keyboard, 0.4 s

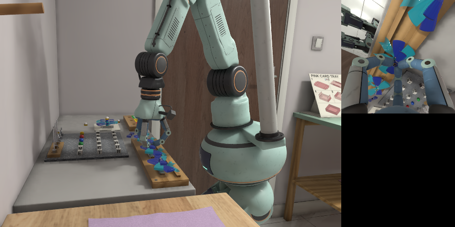R -56 267 824, 0 100 0, -96 0 -28, 7, tips 0 -19 133, 7 4 132, -7 4 133. Base. Camera 314, 1 19 98, 100 -4 0

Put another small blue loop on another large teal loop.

> f1 x1 thumb 0 -2 1 index 2 2 1 middle -2 2 1
